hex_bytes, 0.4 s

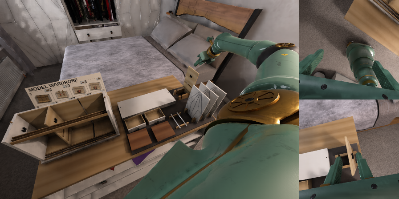R 328 394 712, -22 84 50, 92 0 39, 32. L -439 348 -4, 0 100 0, 73 0 68, 110. Base. Head -43 46. Camera 1481, 0 72 69, 100 0 0

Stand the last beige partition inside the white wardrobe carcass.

7CC7E6877800800800B67800800800800800800000801805802800800
